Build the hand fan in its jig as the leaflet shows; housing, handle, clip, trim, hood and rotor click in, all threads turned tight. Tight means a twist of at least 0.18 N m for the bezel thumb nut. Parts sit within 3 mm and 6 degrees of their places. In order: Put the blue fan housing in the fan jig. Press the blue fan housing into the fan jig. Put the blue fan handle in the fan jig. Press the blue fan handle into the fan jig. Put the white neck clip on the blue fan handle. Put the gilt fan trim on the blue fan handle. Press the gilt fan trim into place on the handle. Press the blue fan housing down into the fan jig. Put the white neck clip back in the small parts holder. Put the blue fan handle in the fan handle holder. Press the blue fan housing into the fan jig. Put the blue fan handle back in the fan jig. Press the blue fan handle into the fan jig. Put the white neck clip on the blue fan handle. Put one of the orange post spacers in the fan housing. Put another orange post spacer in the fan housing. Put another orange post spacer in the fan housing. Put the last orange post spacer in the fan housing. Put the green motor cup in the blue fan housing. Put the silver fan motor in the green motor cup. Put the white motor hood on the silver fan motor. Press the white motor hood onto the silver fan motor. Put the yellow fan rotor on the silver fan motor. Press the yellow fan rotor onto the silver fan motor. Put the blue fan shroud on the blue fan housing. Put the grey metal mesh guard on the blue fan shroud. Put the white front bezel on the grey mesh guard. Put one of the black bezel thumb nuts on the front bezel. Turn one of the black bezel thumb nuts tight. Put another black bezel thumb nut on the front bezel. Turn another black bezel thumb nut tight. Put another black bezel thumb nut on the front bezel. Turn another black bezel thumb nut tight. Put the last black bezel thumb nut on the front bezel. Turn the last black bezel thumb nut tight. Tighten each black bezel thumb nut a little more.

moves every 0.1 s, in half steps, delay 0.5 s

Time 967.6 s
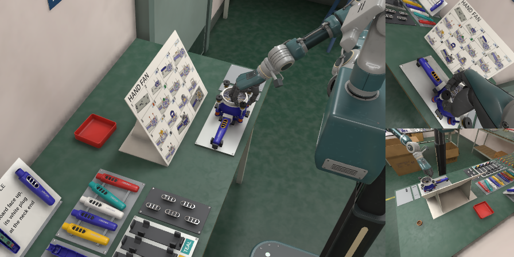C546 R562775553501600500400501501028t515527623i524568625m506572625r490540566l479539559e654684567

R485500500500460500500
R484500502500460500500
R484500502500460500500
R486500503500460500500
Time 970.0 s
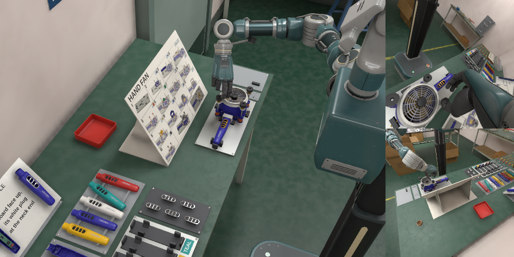C546 R544770559500600500504500400030t515525624i523569626m506570625r490540566l479539560e618710571

R496510500501486498500
R501508498502494501500
hold
hold
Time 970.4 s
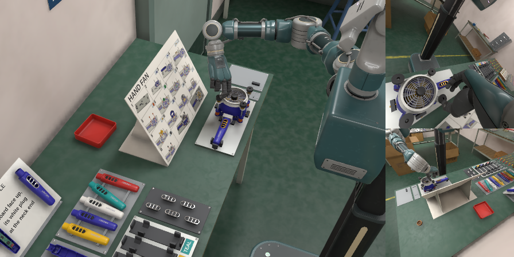C546 R541770561500600500530500405030t515525624i523569626m506570625r490540566l479539560e609711570

R501498498
hold
hold
hold
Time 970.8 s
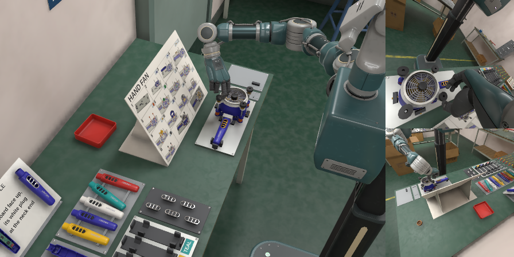C546 R540772561500600501540500408030t515525624i523569626m506570625r490540566l479539560e604712568

R502512496
R501526498
R501528498
R499520497500500500500
hold
R502504496
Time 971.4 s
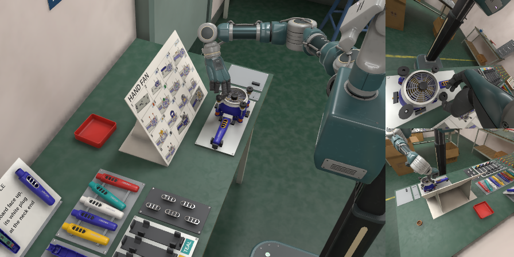C546 R540772561500600501539501408030t515525624i523569626m506570625r490540566l479539560e604712569

hold
hold
Rt500502500i500497500m500497500
Rt500505500i500495500m500495500
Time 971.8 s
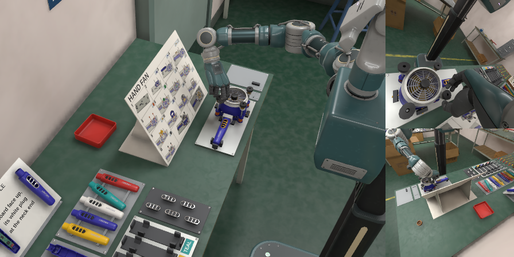C546 R540778561500600500539500408030t515525624i523569626m506570625r490540566l479539560e604714568

Ri500495500m500495500
Rt500504500i500494500m500494500
R501498498t500503501i500499500m500494500
Rt500501500i500498499m500499499
Rt500507498i500496498m500497498r500500499l500500499
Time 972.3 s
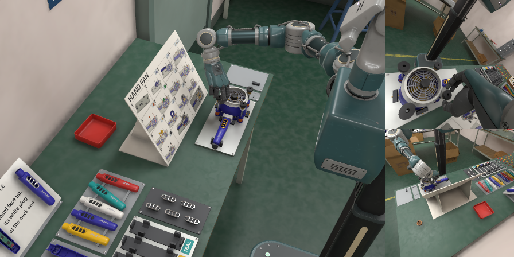C546 R540778561500600500539500408028t515525624i523568626m506568626r490540566l479539560e603715568

Rt501509497i499494498m500496497r500500497l501500497
R501498498500502500500
R501498498500514500500t500509498i499493499m500494498r500500497l501501497
R501498498500532500500r500500497l501500497
R503498499500558500500r500500497l501500498
R503498499499580502500t502510497i499493498m499493498r500500497l500500498e565486515
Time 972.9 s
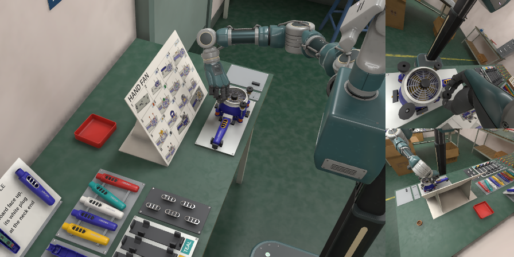C546 R540778561500600501539500408019t515530624i524564625m506564625r490540566l478539559e603715568

R503498499501596503500t502512497r500500497l500500498
R503498499502604501500t503513496i498492497m499493497l500500498
R503498499500608500500r500501498l500501498
R503498499499608502500
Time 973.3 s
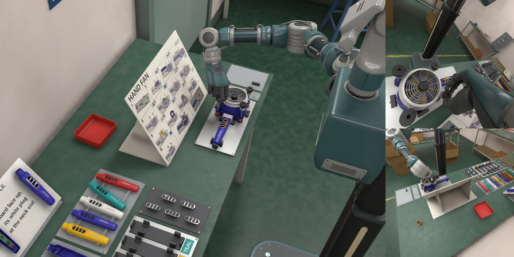C546 R540778561501600500525500403018t515530624i524564626m507563625r490540561l479539555e606715568

R502496496501598503500r499501499
R502496496501586503500
R501498498501578503500r500501499l500501499
R503498497499570502500
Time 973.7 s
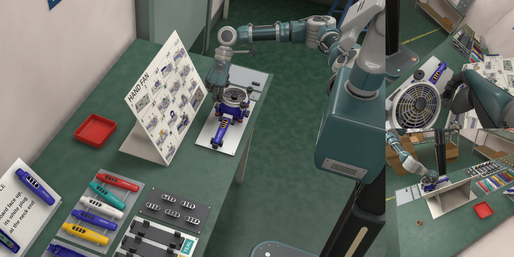C546 R540778561501600501458501409017t514531624i524563625m506562625r491540558l479539553e621711571

R502496496500564500500
R502498496500562500500r499501499
R502498496500564500500
R502496496500566500500
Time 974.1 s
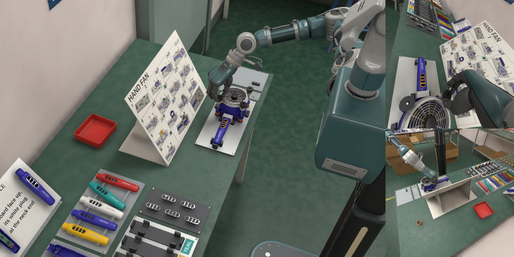C546 R540778562501600501411501455017t515531624i524564625m505562625r490541557l479541552e636703571

R502498496500568500500e497526497
R502498496502576501500
R502496496502592501500e475562492
R501496498502602501500
